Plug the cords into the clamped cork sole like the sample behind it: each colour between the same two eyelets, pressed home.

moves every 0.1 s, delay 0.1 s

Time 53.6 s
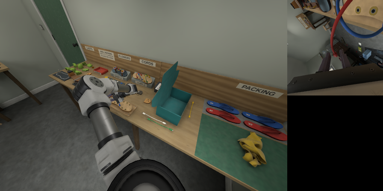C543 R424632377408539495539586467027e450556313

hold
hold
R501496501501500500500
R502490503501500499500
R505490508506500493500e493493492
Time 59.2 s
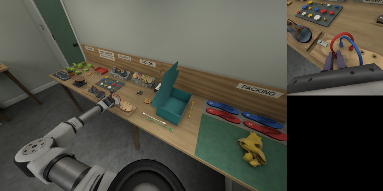C543 R431655395488568572599500516019e415590269

R500498501
R499493502499500500500
R498487502
R498484503
R499487503
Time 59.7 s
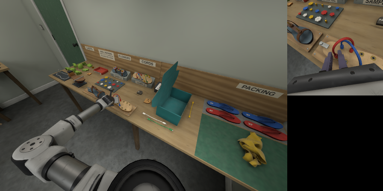C543 R431651395488569571599500516017e415587270

hold
R500498501
hold
R500500500
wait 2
R501501499500500500490
R502501498
R502501498
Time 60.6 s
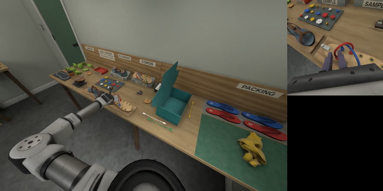C543 R431649396488569571599500516017e415584271

hold
R500504500
R500509500
R500512500
R500516501
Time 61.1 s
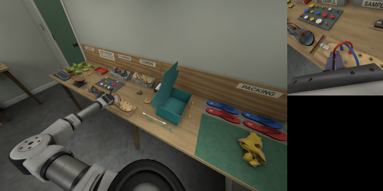C543 R431649396488568572599500516005e415585271

hold
hold
R500507499
R500503499
R500502499
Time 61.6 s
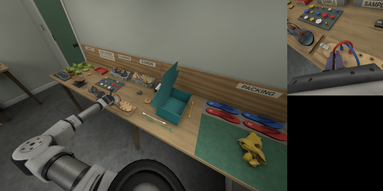C543 R431650396488568573599500516005e415587271

hold
hold
hold
R500500500500500500500
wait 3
R500501500500500500522
hold
hold
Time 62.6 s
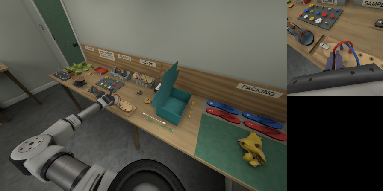C543 R431650396488568572599500516005e415586270

hold
hold
hold
R500499500
R500494495499500500500
R501487489
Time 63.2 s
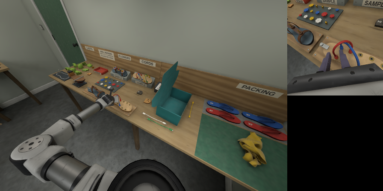C543 R431650395488569572599500516027e415586270

R505474479500500499500
R510464469499499497500
R515461460498498492500
R520464454497497487500
R524472451496496481500e495484456
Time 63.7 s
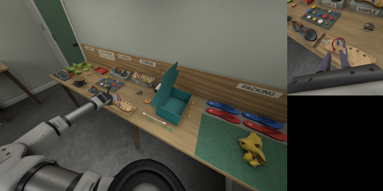C543 R436635381492571570598493518027e412576259

R527480451493496477500e497490458
R531488452491495474500
R533494454489495472500
R535500455488494472500
R535504457486494472500
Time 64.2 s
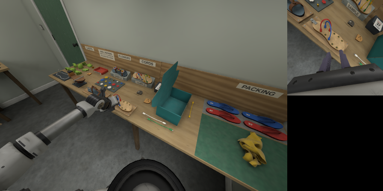C543 R451627357518577561585457530027e410571239

R537508459484494473500
R538510461482494474500
R540513462481493476500
R541515464480492477500
R542516467479492478500
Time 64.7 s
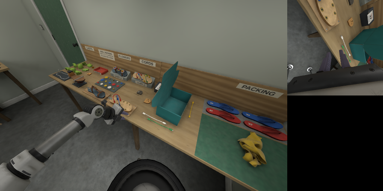C543 R470632336547578542555437555027e411578228

R543517469478491480500
R545518473477491482500
R547518476476491483500
R549517482476491484500
R552517486476491486500
